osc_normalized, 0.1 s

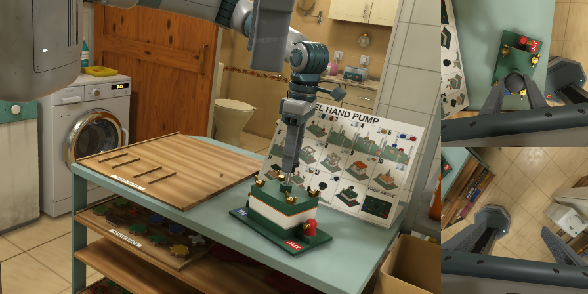R 435 -290 496, 0 0 -100, 0 -100 0, 128. L 576 289 176, 0 0 -100, -39 -92 -1, 42. Camera 411 -687 530, -1 95 -32, 99 5 11

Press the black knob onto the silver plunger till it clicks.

[0.000, 0.000, 0.000, 0.000, 0.000, 0.000, -1.00, -0.001, 0.001, -0.025, 0.000, 0.000, 0.000, 0.50]
